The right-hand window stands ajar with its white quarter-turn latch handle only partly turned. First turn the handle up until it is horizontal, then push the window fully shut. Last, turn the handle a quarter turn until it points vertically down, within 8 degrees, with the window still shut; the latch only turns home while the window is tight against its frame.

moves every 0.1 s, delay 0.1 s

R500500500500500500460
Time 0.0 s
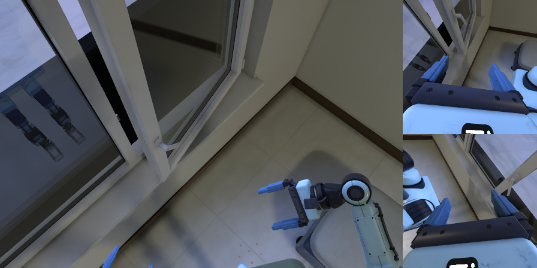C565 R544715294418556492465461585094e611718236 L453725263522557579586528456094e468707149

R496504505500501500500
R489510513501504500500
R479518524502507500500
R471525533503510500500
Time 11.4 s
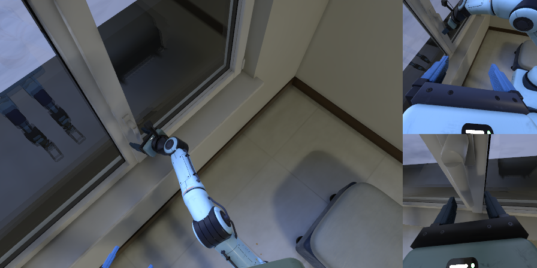C565 R439772375431557544553500585080e507722283 L453725264522557579586528456094e468707149

R537457476500500500500e531465473
R536459477e531468473
R531465481
R520478488
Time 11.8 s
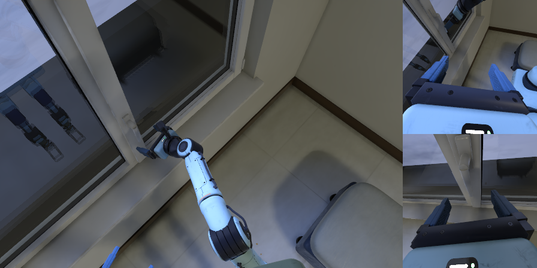C565 R452758367431557544554500584094e517710274 L453725263522557579586528456094e468707149

hold
hold
hold
hold
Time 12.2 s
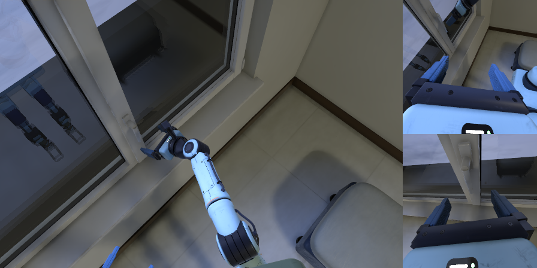C565 R455754365431557544553500585094e522706271 L453725263522557579586528456094e468707149

hold
hold
hold
hold
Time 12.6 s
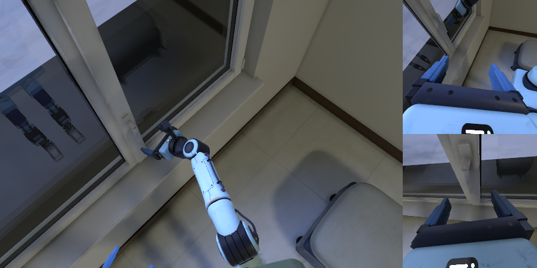C565 R455754365431557544553500585094e522706271 L453725263522557579586528456094e468707149

hold
hold
hold
hold
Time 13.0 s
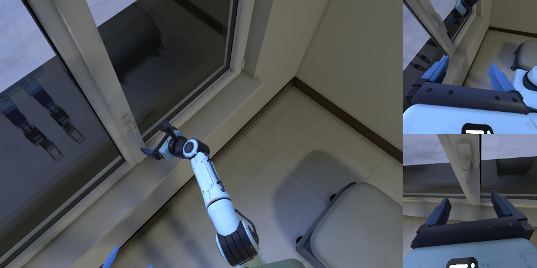C565 R455754365431557544553500585094e522706271 L453725263522557579586528456094e468707149

done
